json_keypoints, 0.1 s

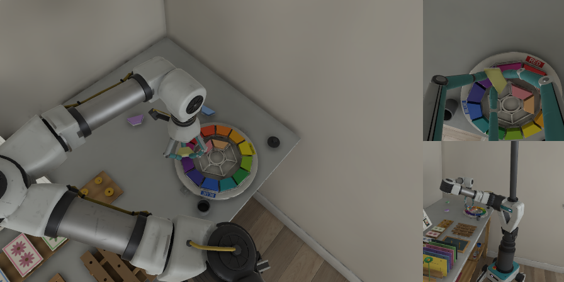R 72 -522 73, 0 0 -100, -92 -39 0, 29, tips 0 -19 200, 21 13 201, -17 10 199. Base. Camera 152 -187 818, -20 -42 -88, -95 30 7
{"arm": {"points": [71.3, -522.8, 193.2, 94.4, -512.7, 73.3, 48.9, -532.3, 73.2], "thumb": [0.0, -18.8, 199.8], "index": [21.5, 13.2, 200.7], "middle": [-16.6, 9.9, 199.2]}, "base": [0.0, 0.0, 0.000]}

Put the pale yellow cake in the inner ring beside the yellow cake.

{"arm": {"points": [30.8, -518.9, 193.0, 42.4, -505.5, 73.1, 19.4, -531.2, 73.0], "thumb": [0.0, -17.3, 199.8], "index": [13.5, 8.6, 198.6], "middle": [-12.5, 11.0, 198.4]}, "base": [-0.1, 0.0, 0.000]}
